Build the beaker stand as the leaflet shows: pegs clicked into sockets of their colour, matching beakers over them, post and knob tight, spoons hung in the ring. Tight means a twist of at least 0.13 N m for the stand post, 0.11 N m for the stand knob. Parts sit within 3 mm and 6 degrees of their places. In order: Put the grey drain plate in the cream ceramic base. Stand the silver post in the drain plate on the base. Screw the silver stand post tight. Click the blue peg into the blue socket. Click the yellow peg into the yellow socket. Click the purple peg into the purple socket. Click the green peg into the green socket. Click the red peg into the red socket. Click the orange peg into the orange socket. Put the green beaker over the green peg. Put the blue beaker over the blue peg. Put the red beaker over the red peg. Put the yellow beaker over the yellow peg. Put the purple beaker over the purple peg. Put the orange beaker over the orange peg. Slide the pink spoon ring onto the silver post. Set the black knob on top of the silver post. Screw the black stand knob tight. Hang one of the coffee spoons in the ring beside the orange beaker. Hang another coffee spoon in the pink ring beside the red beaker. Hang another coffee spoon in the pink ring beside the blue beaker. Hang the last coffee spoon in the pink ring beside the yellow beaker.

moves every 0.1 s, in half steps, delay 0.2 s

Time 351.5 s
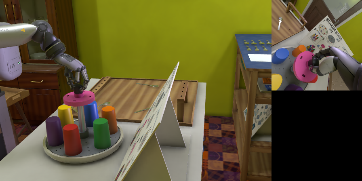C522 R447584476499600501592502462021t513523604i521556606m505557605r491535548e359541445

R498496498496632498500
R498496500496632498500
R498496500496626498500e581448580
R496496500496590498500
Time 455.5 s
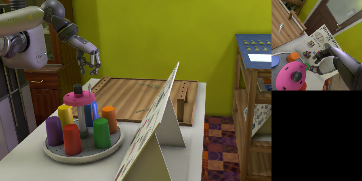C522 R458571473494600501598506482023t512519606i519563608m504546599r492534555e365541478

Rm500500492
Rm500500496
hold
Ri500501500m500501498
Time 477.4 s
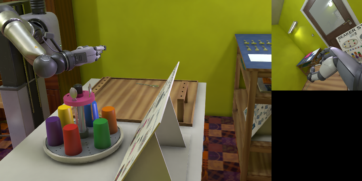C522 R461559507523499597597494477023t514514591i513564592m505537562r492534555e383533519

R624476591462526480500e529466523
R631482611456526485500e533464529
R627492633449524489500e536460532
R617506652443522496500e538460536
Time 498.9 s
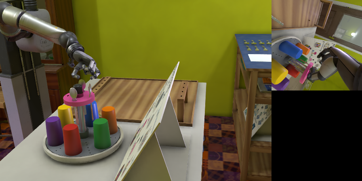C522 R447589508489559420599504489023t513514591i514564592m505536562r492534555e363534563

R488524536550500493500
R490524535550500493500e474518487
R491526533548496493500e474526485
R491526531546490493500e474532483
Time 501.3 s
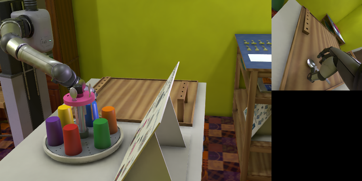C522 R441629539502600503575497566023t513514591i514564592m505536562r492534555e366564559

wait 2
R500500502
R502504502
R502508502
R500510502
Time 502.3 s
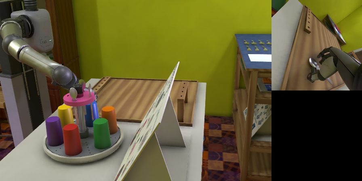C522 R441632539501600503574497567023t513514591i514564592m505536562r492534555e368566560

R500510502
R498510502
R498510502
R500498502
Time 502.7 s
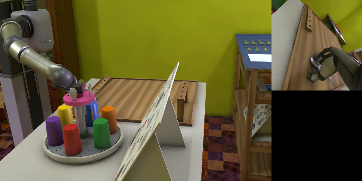C522 R441634539502600503574497567023t513514591i514564592m505536562r492534555e368567560

hold
hold
hold
R498498504
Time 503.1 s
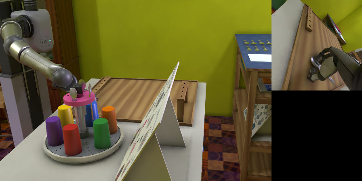C522 R441634539501600503574497567023t513514590i514565592m505536562r492534555e368567560

hold
Rt501505500i500495500
hold
Ri501495500
Ri500495500
Ri501495500
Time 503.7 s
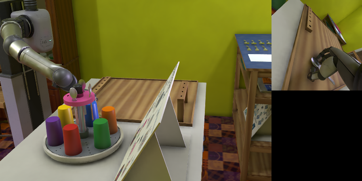C522 R441634539501600503574497567019t514517591i514561592m505536562r492534555e368567560

Rt500502500i500495500
Rt500503500i501495500
Rt500504500i500495500
Rt500500499i500499499
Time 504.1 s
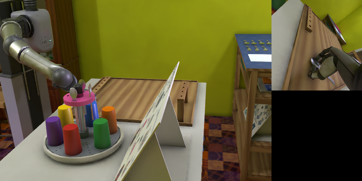C522 R441634539501600503574497567014t514520591i514556592m505536562r492534555e368567560

Rt500501499i500498498m500500498r500500499
R498500502m500500497r500500498
Rt500503499i500497499
R498500502m500500497r500500498
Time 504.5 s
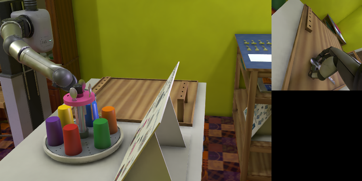C522 R441634539502600503574497567012t514520590i515554591m505536562r492534555e368567560

Rt500502500r500500498
hold
Rr500501498
hold
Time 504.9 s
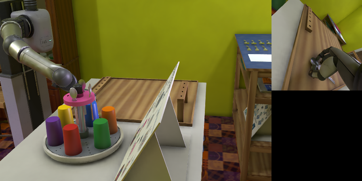C522 R441633539502600503574497567009t514523590i515553591m505537558r492534553e368567560

hold
R500490500500502500500
R498476498500506502500
R493458493505512506500
R487442487509520509500
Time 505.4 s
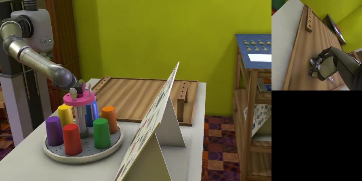C522 R441633539501600503574497567009t514523590i515553591m505536558r492535551e368566560

R480436482515528512500
R476436478520536514500
R475438475522538514500
R475440475524540514500
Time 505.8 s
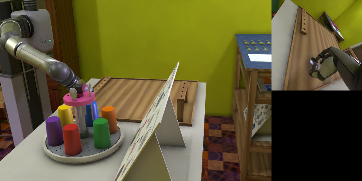C522 R439625537498600508581497559009t514523590i515553591m505536558r492535551e365562559

R473440473523540512500
R473440473525540509500
R471440473525540507500
R471440473525540507500
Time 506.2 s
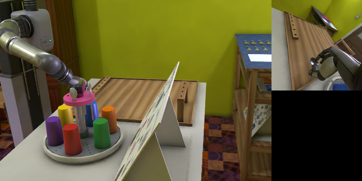C522 R435615533493597522592498538009t514523590i515553591m505536558r492535551e361558558

R471442473525540505500
R471440475527540505500
R471442475526540503500
R471442475526538501500
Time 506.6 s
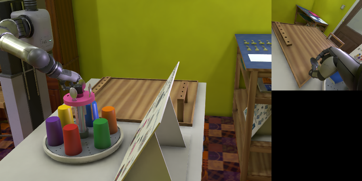C522 R430606529497593537599498515009t514523590i515553591m505536558r492535551e356555556

R471442475526538499500
R473440473526540497500
R476442468526540495500
R482444466526540495500
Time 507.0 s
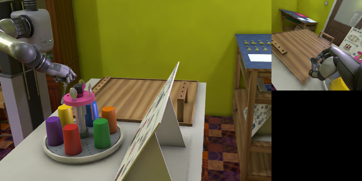C522 R426596525506586551600498492009t514523590i515553591m505536558r492535551e350552556

R490444463525540493500
R494444460525540491500
R494446460525540489500
R494446460525540487500
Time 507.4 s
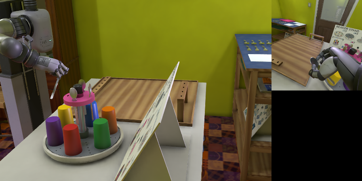C522 R423586519521577560595498469009t514523590i515553591m505536558r492535551e344551555

R494446462523540487500
R494446462523540486500
R496446462522540484500
R494446462520540484500
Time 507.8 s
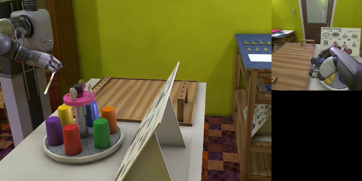C522 R423577512541566563585498447009t514523590i515553591m505536558r492535551e341550556

R494446462520540482500
R494444464518540480500e464508502
R494446464518540480500
R496446464516540478500
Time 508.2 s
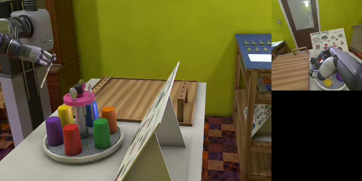C522 R422568505561553559570499429009t514523590i515553591m505536558r492535551e336550556

R500450464514540478500
R506456463514540476500
R516468462512540477500
R528482461511542475500
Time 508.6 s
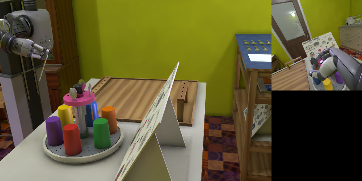C522 R422559498579540547552499414009t514523590i515553591m505536558r492535551e330551556

R538492460509542475500
R544498459507540473500
R546500459505540473500
R546502459505540473500t501501499i500498500
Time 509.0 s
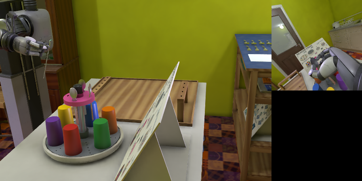C522 R426554490593525529530499405009t514523590i515553591m505536558r492535551e330551556

R546504461503542474500
R543510465503542474500
R535522474501540474500
R522534484499538476500
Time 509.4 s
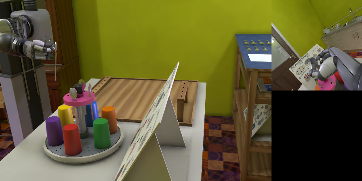C522 R434554482599509507507499400009t515523590i515553592m505536558r492535551e337553555

R511536491498530480500
R504528500498522484500
hold
R498504504500506496500
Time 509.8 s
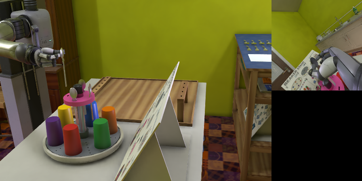C522 R439559477599496485485499401009t515523590i515553592m505536558r492535551e343561555

hold
hold
R500498502
hold
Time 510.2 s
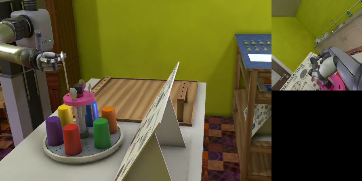C522 R439561477598492480480500402009t515523590i515553592m505536558r492535551e343563555

R500502504500502500500
R498508502498504502500
R498512502498506504500
R498514500497506506500
R500512500
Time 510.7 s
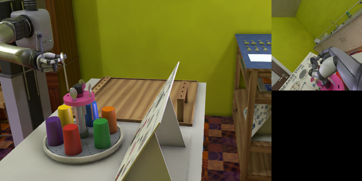C522 R439562477597492479478499402009t515523590i515553592m505536558r492535551e344563555

hold
R500502502500502502500
hold
hold
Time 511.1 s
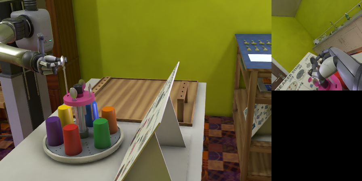C522 R439564477597494476476498403009t515523590i515553592m505536558r492535551e344564555

hold
R498498504
hold
R500502504
R500504504
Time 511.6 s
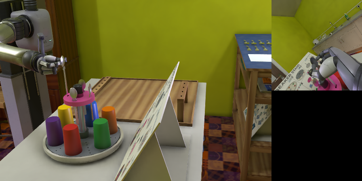C522 R439564477597495476476498403009t515523590i515553592m505536558r492535551e344564555

R500504504
R500504504
R500504504
R500506502
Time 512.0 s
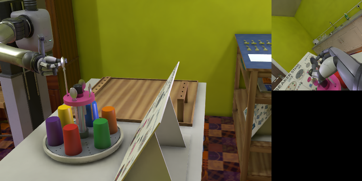C522 R439565477597495476476498403009t515523590i515553592m505536558r492535551e344564555

hold
hold
hold
hold
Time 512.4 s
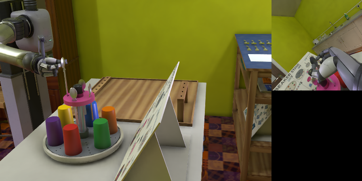C522 R439566477597495476476498403009t516523590i515553592m505536558r492535551e344564555

hold
Rt499502500i501496499
hold
hold
hold
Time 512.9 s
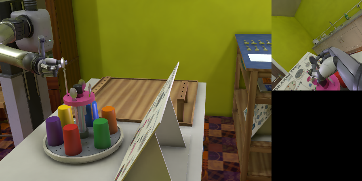C522 R439566477597495476476498403009t515523590i515553592m505536558r492535551e344564555

R500496502
hold
hold
R500490504
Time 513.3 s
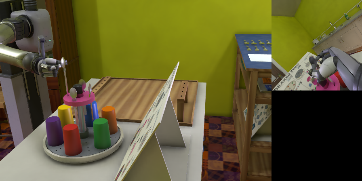C522 R439566477597495476476498403009t515523591i515552592m505536558r492535551e344564555

R500486504
R500486502
hold
hold
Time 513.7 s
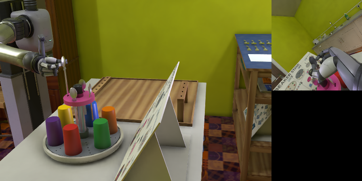C522 R439565477597495476476498403009t515523591i515552592m505536558r492535551e344564555

hold
R499502506
R497504508
hold
R499502506
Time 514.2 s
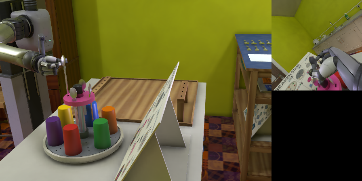C522 R439565477597495476476498403009t515523591i515552592m505536558r492535551e344564555

hold
hold
hold
hold
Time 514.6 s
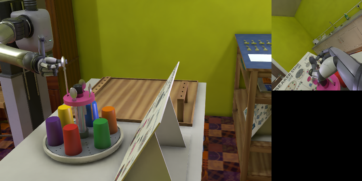C522 R439566477597495476476498403009t515523591i515552592m505536558r492535551e343564555

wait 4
R500498502
R500498500
hold
R500500502
hold
R500502504
hold
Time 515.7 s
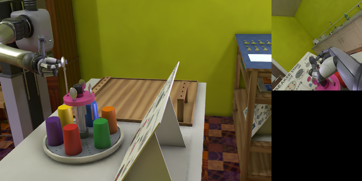C522 R439566477597495476476498403009t515523591i515552592m505536558r492535551e344564555

hold
hold
hold
hold
R498498502
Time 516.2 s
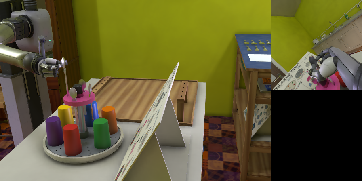C522 R439566477597495476476498403009t515523591i515552592m505536558r492535551e344564555

R498500502
R498502502
hold
R500502502
R500502502
R500502504
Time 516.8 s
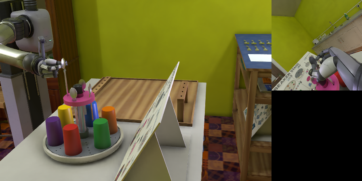C522 R439567477597495476476498403009t515523591i515552592m505536558r492535551e344565555

hold
hold
hold
R498506502
R498518502
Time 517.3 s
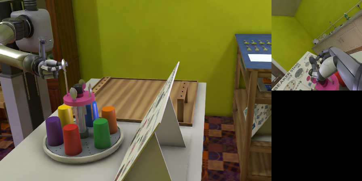C522 R439568477597495476476498403009t515523591i515552592m505536558r492535551e344565555

R498538500500498500500
R500556500
R500568500
R498572502500498500500
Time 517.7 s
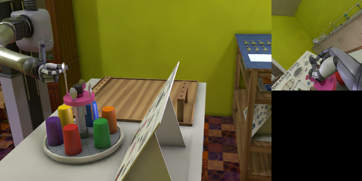C522 R439572477597495476476498403009t515523591i515552592m505536558r492535551e344566555

R498564502
R498554502
R500536502
R500522502
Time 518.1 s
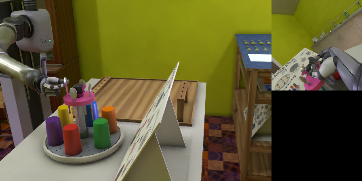C522 R438583477597495477477498403009t515523591i515552592m505536558r492535551e346571556

hold
hold
hold
hold
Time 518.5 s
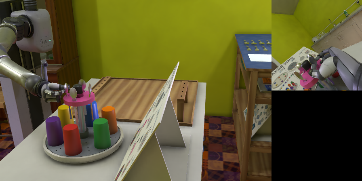C522 R438587477597495477477498403009t515523591i515552592m505536558r492535551e348574556

Rt500501499i500499499
Rt500499500i499500500
Rt500498500i500502500
Rt500497500i500503500
Rt499494500i500508500m500500501r500500501
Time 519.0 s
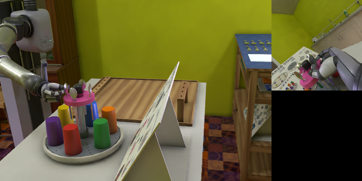C522 R438587477597495477477498403009t515523591i515553592m505536558r492535551e348574556

Rt499492500i499511500m500500503r500499503
Rt499494500i499509499r500499504
Rt499497500i499505499m500500503
Rm500500502r500500502
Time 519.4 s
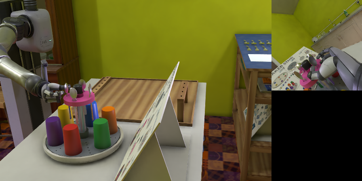C522 R439588477597495477477498403020t514516591i514561592m505536559r492534552e348574556

hold
hold
hold
hold
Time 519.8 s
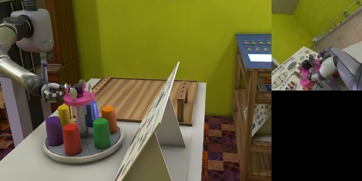C522 R438588477597495477477498403023t514514591i514564591m505536562r492534555e348574556

hold
R490488505
R479476508
R459456512
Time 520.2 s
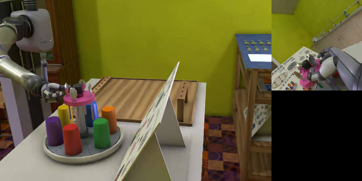C522 R438587477597495477477498403023t513514591i514564591m505536562r492534555e348574556

R441440516
R429428518
R430426520
R441436516498498500500
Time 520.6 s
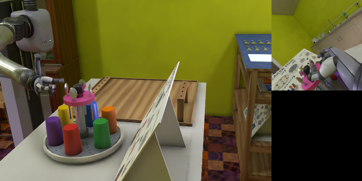C522 R432580478597495477477498403023t513514591i514564591m505536562r492534555e340570556

R459454512
R477474509
R490486505
hold
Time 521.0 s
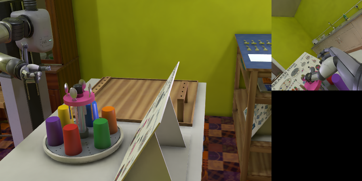C522 R422571481597495478477497403023t513514591i514564591m505536562r492534555e327564557

hold
R500498502
hold
hold
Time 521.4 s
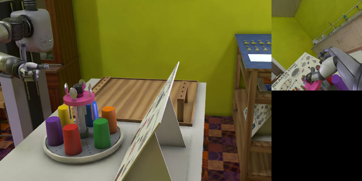C522 R421570481597495478478497403023t513514591i514564591m505536562r492534555e326564557

hold
hold
hold
hold
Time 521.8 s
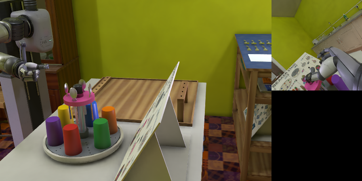C522 R421570481597495478478497403023t513514591i514564591m505536562r492534555e326564557

hold
hold
hold
hold
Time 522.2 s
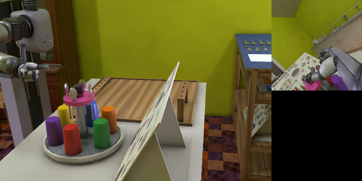C522 R421570481597495478478497403023t513514591i514564591m505536562r492534555e326564557

done
